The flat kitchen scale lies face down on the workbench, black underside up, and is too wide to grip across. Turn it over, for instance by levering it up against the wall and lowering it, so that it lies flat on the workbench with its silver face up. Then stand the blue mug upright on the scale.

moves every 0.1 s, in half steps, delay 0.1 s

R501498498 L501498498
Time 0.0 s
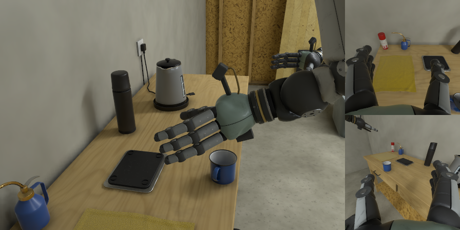C528 R603600526413507452452487587126t500425645i523574647m500574647r477574647e724621521 L493575374409536522526509596126t500576645i523426647m500426647r477426647e565496405

R501494498 L501496498
R503486500e499488502 L504486498e500488503
R504474498e500474500 L504474498e499476502
R504464498e500462500 L504464498e497464500
R502456497e499458502 L502456497e501460506
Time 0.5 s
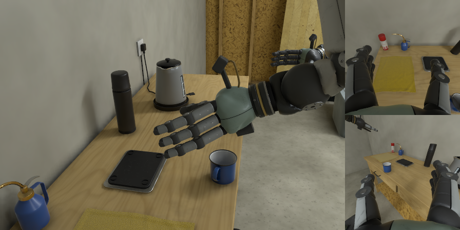C528 R603596526413507452452487587126t500425645i523574647m500574647r477574647e724618521 L493571374409536522526509596126t500576645i523426647m500426647r477426647e565493405

R501444498e495454504 L501444498e508456513
R501446498e495454504 L501446498e505458514
R503454500e499456502 L503454500e500460507
R504460498e500458500 L503458500e498460503
R502458497e500458500 L502458497e499458502
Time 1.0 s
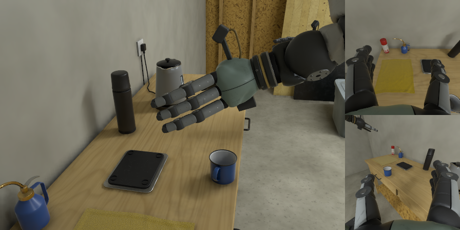C528 R603583526413507452452487587126t500425645i523574647m500574647r477574647e724607521 L493558374409536522526509596126t500576645i523426647m500426647r477426647e566482407

R502456497e497458500 L502456497e500458503
R501456498e497458500 L502456497e499460504
R501456498e499456502 L503454500e499458504
R501458498e499456502 L503458500e498458503
R503458500e500458500 L503458500e499460502
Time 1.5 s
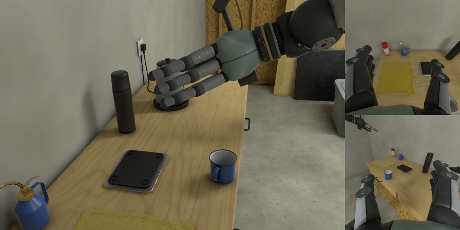C528 R603570526413507452451487587126t500425645i523574647m500574647r477574647e724593521 L493545374409536522526509596126t500576645i523426647m500426647r477426647e566468407

R503456500e499458502 L502458497e500460503
R502458497e499460502 L502460497e499462502
R502460497e497460500 L502460497e498462503
R501458498e497458500 L503458500e499460504
R503460500e500458500 L503460500e498460503
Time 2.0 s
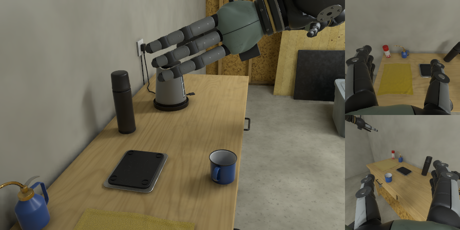C528 R603559526413507452452487587126t500425645i523574647m500574647r477574647e724582521 L493534374409536522526509596126t500576645i523426647m500426647r477426647e566457406

R504468498e501462498 L503468500e494462495
R504480498e500472497 L502480497e492472494
L502490497
hold
hold
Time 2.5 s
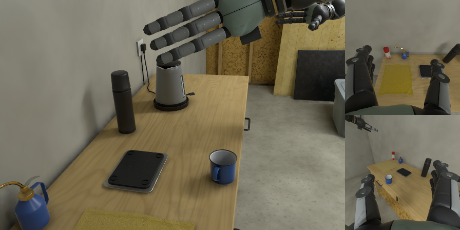C528 R603555526413507452451487586126t500425645i523574647m500574647r477574647e724576520 L493530374409536522526509596126t500576645i523426647m500426647r477426647e565451405

hold
hold
R495504489501500498500
R488514479t500501500i500499500m500499500r500499500
R474530464502502494500t500505500i500495500m500495500r500495500
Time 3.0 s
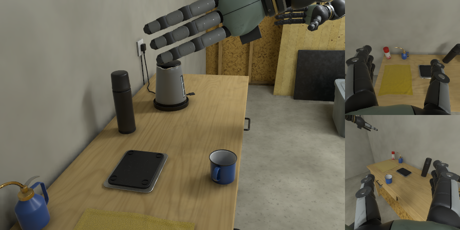C528 R601556524413508452451487586126t500425645i523574647m500574647r477574647e724577520 L493530374409536522526509596126t500576645i523426647m500426647r477426647e565451405

R464544451503504490500t500508500i500492500m500492500r500492500
R456556438502504487500t500510500i500490500m500490500r500490500
R451562432503504485500t500503501i500500501m500500501r500500501
R449564428503504485500t500509502i500497501m500497501r500497501
R447564430503504485500t500498499i500499499m500499499r500499499
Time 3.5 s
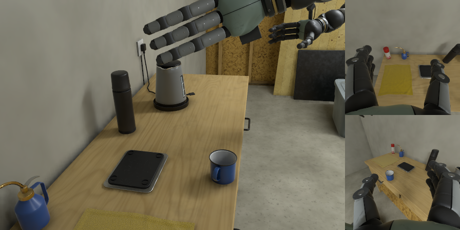C528 R590570510413518455453490588115t500433646i523566647m500566647r477566647e719583516 L493530374409536522526509596126t500576645i523426647m500426647r477426647e565451405

R447564430502504487500t500501499i500498499m500498499r500498499
R449566428503504485500t500500498i500498499m500498499r500498499
R450564429503506485500t500502500i500501500m500501500r500501500
R449564431503506485500t500510502i500495501m500495501r500495501
R447564430503504485500t500499500i500499500m500499500r500499500
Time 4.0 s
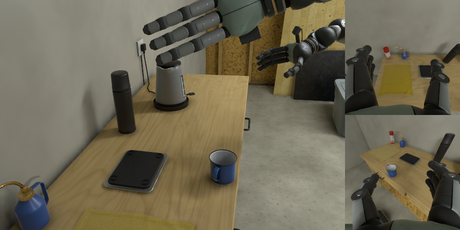C528 R574590489414532459456495589109t500437646i523563647m500563647r477563647e705592508 L493530374409536522526509596126t500576645i523426647m500426647r477426647e565451405

R449564428503504485500t500501500
R449564431503506485500t500508501i500496501m500496501r500496501
R450564429503506485500t500498499i500500499m500500499r500500499
R449564428505506486500t500501500i500499500m500499500r500499500e447514464
R450564429504506488500t500507500i500496500m500496500r500496500
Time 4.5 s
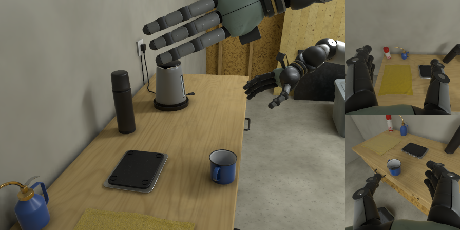C528 R561607472418544464458498591101t500441646i523560647m500560647r477560647e694596500 L493530374409536522526509596126t500576645i523426647m500426647r477426647e565451405

R449564431502506487500t500498499i500501500m500501500r500501500
R449564431503506485500t500497499
R454558437504506488500
R463550446503504490500
R474534461503504492500
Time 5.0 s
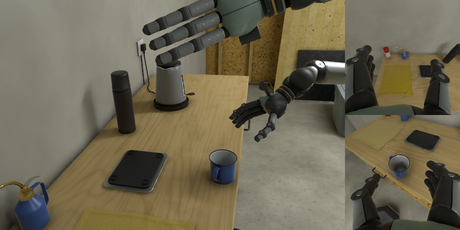C528 R546626453423555469463500593105t500438645i523561647m500561647r477561647e677599486 L493530374409536522526509596126t500576645i523426647m500426647r477426647e565451405

R483520475
R495508486501502498500
hold
hold
hold
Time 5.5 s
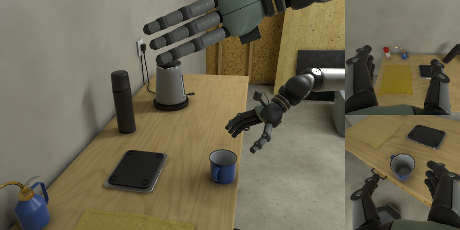C528 R543629449423557471464500593105t500438645i523561647m500561647r477561647e674599483 L493530374409536522526509596126t500576645i523426647m500426647r477426647e566451405

hold
hold
Re497494508
R506496499
hold
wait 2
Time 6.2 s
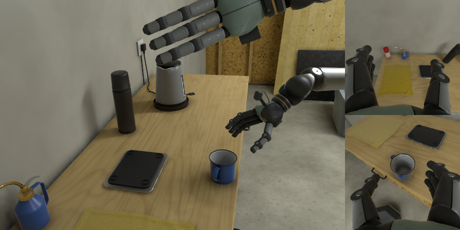C528 R544628449423557471464500593105t500438645i523561647m500561647r477561647e674598484 L493530374409536522526509596126t500576645i523426647m500426647r477426647e565451405

hold
Re493488520
Re491480533
R500500500e490480530
R494508498e486488509
R485520494e480494493
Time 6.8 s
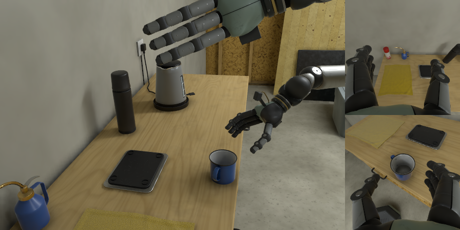C528 R543630449424558471464500593105t500438645i523561647m500561647r477561647e673595489 L493530374409536522526509596126t500576645i523426647m500426647r477426647e565451405

R472536487e471494479
R465548484
R463552483
R469544488e460488476
R485522494e473482503
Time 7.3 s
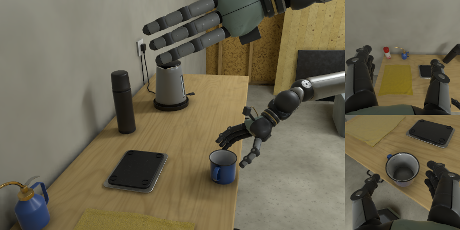C528 R533642445424557470464500593105t500438645i523561647m500561647r477561647e664593483 L493530374409536522526509596126t500576645i523426647m500426647r477426647e565451405

Re482476524
Re486472529
Rt500501500e484470528
R495508496t500505500i500497500m500497500r500497500
R485524494e469484488
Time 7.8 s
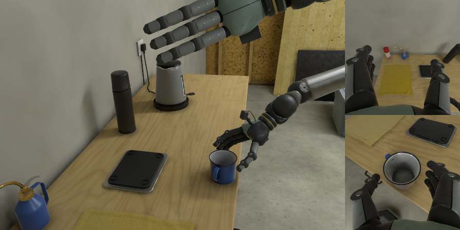C528 R532643445423557471464500593104t500439645i523560647m500560647r477560647e660587488 L493530374409536522526509596126t500576645i523426647m500426647r477426647e565451405

R483528490i500496500m500496500r500496500e467484481
R486522492i500496500m500496500r500496500e473486483
R494512495t500502500
R498504499i500496500m500496500r500496500
Rt500502500i500496500m500496500r500496500
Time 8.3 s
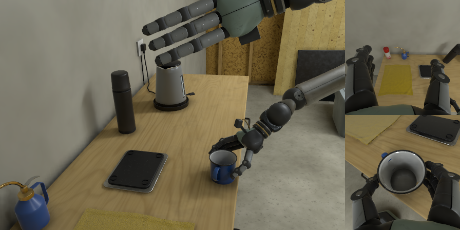C528 R528649444424557471464500593095t500443645i523555647m500555647r477555647e654585485 L493530374409536522526509596126t500576645i523426647m500426647r477426647e566451405

Rt500503500
Rt500503500i500496500m500496500r500496500
Rt500503500i500496500m500496500r500496500
Rt500503500i500496500m500496500r500496500 L500506503e501500498
Rt500504500i500496500m500496500r500496500 L496514512498500499500t500499500i500501500m500501500r500501500e509494491
Rt500504500i500496500m500496500r500496500 L490530525500500497500t500496500i500504500m500504500r500504500e509494491
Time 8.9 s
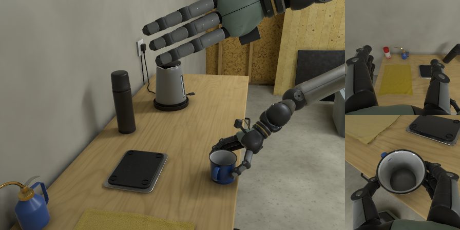C528 R528649443424557471464500593085t500446645i523549647m500549647r477549647e654585485 L492531375409536522526509596126t500576645i523426647m500426647r477426647e567450404

Rt500504500i500496500m500496500r500496500 L481546540499502494500t500492500i500508500m500508500r500508500e494504501
Rt500504500i500496500m500496500r500496500 L471562550496502492500t500490500i500510500m500510500r500510500e469522529
Rt500504500i500496500m500501500r500496500 L465570558494500491500t500494501i500499500m500499500r500499500e454540556
Rt500499500i500495500r500495500 L462578562496500492500t500493502i500503501m500503501r500503501e449552570
R503496500r500495500 L464576563496502492500t500503500i500502500m500502500r500502500e450568590
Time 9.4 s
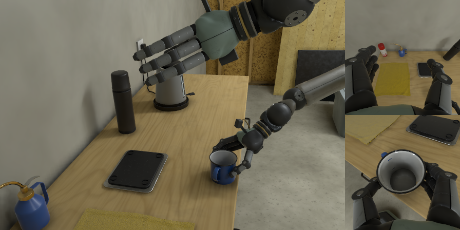C528 R529649443424557471464500593079t500450645i523545647m500547647r477544647e654585485 L484547388412542522528509596116t500566646i523433647m500433647r477433647e559457413

R504494501t500503500i500499500m500499500r500499500 L465574561496502492500t500499499i500504500m500504500r500504500e463572599
R504490498t500515500i500496500m500494500r500497500 L467574562496500492500t500499498i500503499m500503499r500503499e478572595
R504474498t500525498i500492499m500489499r500493499 L467574562496500492500t500497499i500503499m500503499r500503499e489568586
R503454500t500528497i500488499m500487499r500488499 L465574561496502492500t500497500
R504446508t500525496i500487498 L465574561496502492500t500492502i500504501m500504501r500504501
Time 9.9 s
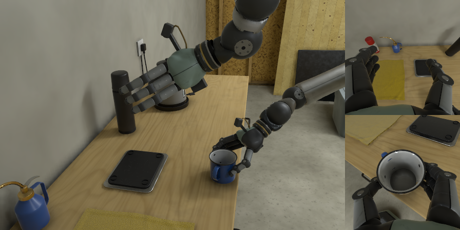C528 R529645444424557471464500593076t500452645i523544647m500546647r477543647e655584487 L473569405416550521530510595108t500564645i523439647m500439647r477439647e552475436

R507444518500502500500t500526496i500485498m500485499r500485498 L465574561496502492500t500501500i500499500m500499500r500499500e501564563
R510456544500506500500e513486537 L464576560496500492500t500500499i500499500m500499500r500499500e499558549
R515476571500510500500e521488540 L464574560496500492500t500502499e496554536
R520490591500512500500e528494540 L462574562496500492500e492554529
R523496601499514502500e532496538 L462574562496500492500e487554521
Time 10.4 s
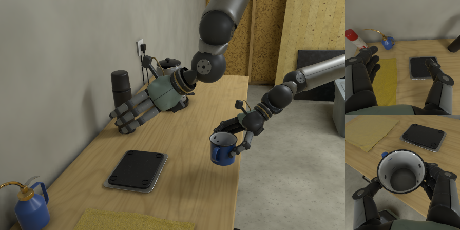C528 R531635456422558475470500595075t500453645i523543647m500546647r477543647e661582497 L462591422420557521533511594106t500563645i523439647m500439647r477439647e551491448

R523500604499514502500e531494535 L464574560496502492500e488564523
R523500604500514500500 L462572559496502492500e501588540
R522500603500514500500 L462574559496500492500e517608552
R523498604500514500500 L464574563496500492500e519618546
R524500606500514500500 L463574565496502492500e510612527
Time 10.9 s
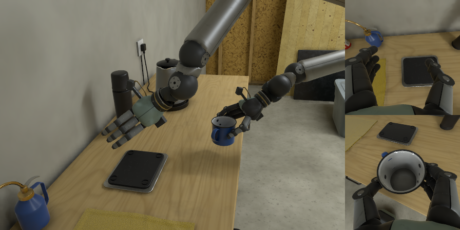C528 R535636484419557485482500598075t500453645i523543647m500546647r477543647e670580507 L451612439426564519534512593106t500563645i523439647m500439647r477439647e552515458

R522498603502514501500 L462572562496502492500e501600508
R523498601502516501500 L462574559496502492500e491592491
R523498604500516500500 L461574561496502492500e489592482
R521498600500514500500 L466568557496502495500e477582471
R523502598500514500500 L469562549496502495500e475572462
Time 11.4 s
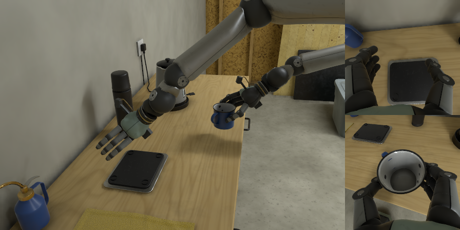C528 R540636510418557496495500600075t500453645i523543647m500546647r477543647e674577511 L441632455431570518537512592106t500563645i523439647m500439647r477439647e551535457

R517496579502510501500 L475542538498502496500e480562463
R514498552500508500500 L488528523498502496500e487546471
R510496524 L496510512
R509496509
L504496498
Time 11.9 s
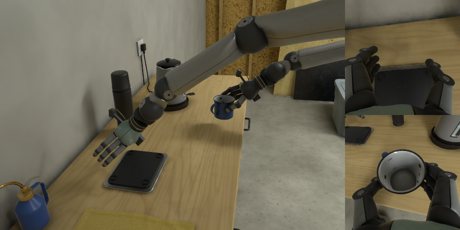C528 R543637529418558503503500600075t500453645i523543647m500546647r477543647e676575514 L435644464434573518538513591106t500563645i523439647m500439647r477439647e547549450

hold
R501498498
hold
hold
L507494498
